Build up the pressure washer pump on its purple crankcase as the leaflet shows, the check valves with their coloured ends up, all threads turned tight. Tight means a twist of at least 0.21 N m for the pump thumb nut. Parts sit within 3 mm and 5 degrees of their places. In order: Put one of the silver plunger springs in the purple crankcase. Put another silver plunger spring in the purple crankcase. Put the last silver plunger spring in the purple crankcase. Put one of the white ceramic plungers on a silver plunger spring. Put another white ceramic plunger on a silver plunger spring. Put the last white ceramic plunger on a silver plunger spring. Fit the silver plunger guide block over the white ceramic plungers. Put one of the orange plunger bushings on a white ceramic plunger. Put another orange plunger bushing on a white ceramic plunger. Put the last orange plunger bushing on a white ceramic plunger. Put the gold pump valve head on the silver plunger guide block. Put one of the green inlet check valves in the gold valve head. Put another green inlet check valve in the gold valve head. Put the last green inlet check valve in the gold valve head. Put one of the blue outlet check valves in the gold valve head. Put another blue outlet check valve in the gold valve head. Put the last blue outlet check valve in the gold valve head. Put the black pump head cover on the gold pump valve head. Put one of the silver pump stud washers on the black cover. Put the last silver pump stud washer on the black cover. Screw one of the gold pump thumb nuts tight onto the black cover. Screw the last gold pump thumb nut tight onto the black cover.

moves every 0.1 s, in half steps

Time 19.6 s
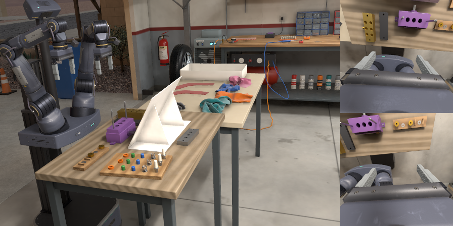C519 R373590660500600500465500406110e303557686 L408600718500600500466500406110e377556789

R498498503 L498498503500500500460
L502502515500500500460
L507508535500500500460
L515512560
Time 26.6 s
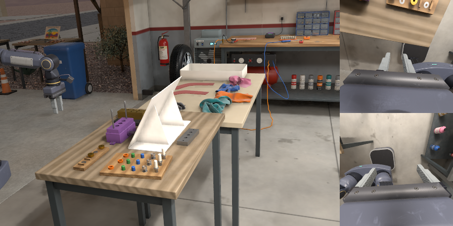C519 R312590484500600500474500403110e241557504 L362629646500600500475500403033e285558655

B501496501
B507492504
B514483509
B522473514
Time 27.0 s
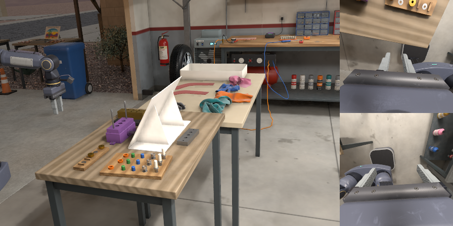C519 R316590480500600500476500403110e244557499 L363629644500600500476500403033e286558650

B530465519
R501502494 B535459522
B539455525
B541453526
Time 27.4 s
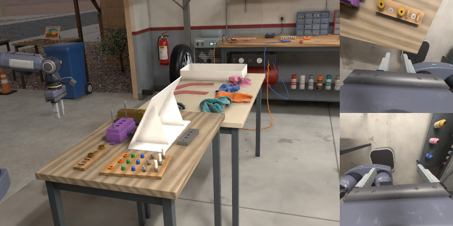C519 R334590463500600500483500401110e259557479 L369629629500600500483500401033e291558632

B541453526
B537457524
B534460522
B529466519
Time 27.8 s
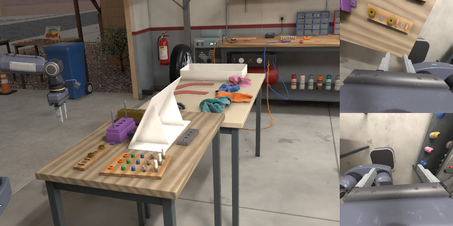C519 R354590446500600500490500400110e278557456 L377629615500600500490500400033e299558612

B521475514
B513484509
B506494503
B508497503
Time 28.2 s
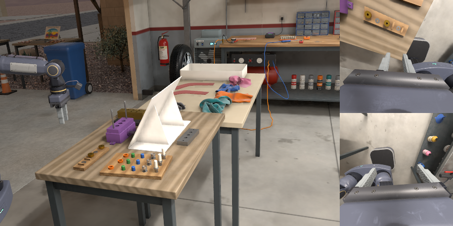C519 R359590442500600500492500400110e286557448 L379629611500600500492500400033e302558605

B519494506
B533489510
L509500493500500500500 B544485513
B552482516
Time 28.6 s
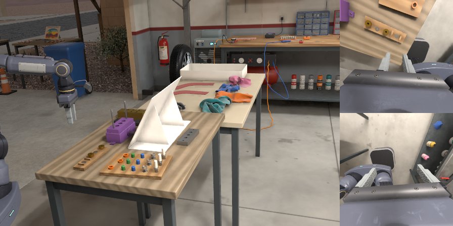C519 R378590439500600500496500400110e301557443 L391629608500600500496500400033e312558600

B555482517
B558481518
B557482518
B549484516
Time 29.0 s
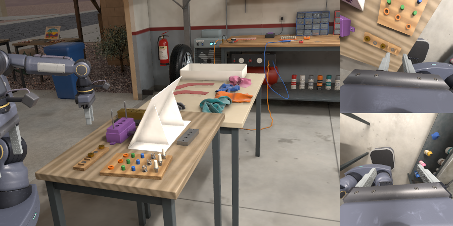C519 R407590434500600500501500400110e329557434 L411629604500600500501500400033e332558592

B543486513
B532489510
B519494506
hold
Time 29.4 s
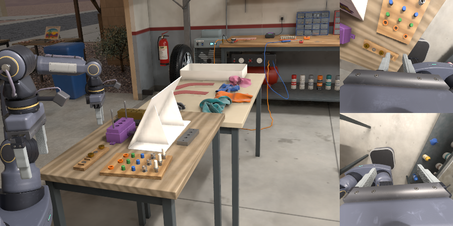C519 R421590432500600500504500400110e346557430 L421629602500600500504500400033e344558587

hold
hold
hold
hold
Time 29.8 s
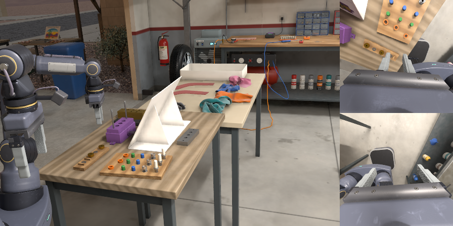C519 R420590433500600500504500400110e346557430 L420629602500600500504500400033e344558587

hold
hold
hold
B505499500
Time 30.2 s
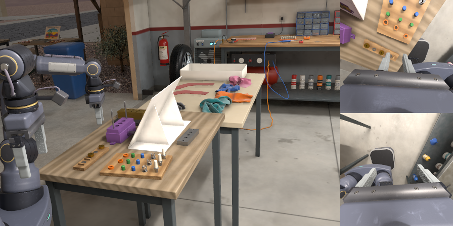C519 R420590433500600500504500400110e346557430 L420629602500600500504500400033e344558587

B516497500
B530495499
B543493499
B552492499
